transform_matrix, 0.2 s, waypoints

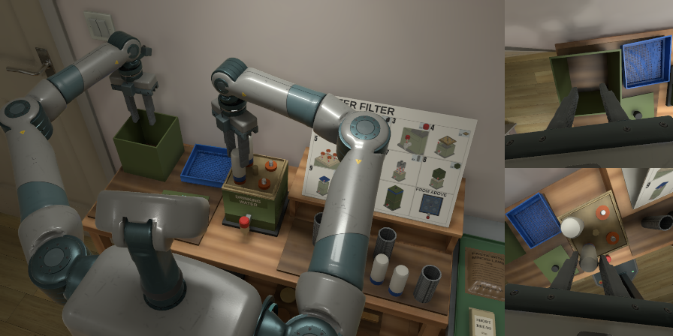R 581 102 254, 0 0 -100, -50 -87 0, 44. L 696 468 198, 0 0 -100, 6 -100 0, 46. Base. Camera -257 -295 1175, 64 27 -72, 35 -94 -4
right matrix: 0.867 -0.498 -0.001 0.581 -0.498 -0.867 -0.002 0.102 0.001 0.002 -1.000 0.254; gripper: 0.044
left matrix: 0.998 0.062 0.002 0.696 0.062 -0.998 -0.004 0.468 0.002 0.005 -1.000 0.198; gripper: 0.046
base: 0.000 0.000 0.000

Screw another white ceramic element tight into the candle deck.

right matrix: 0.996 0.089 0.000 0.581 0.089 -0.996 -0.003 0.103 0.000 0.003 -1.000 0.254; gripper: 0.033
left matrix: 0.998 0.062 0.002 0.696 0.062 -0.998 -0.004 0.468 0.001 0.004 -1.000 0.198
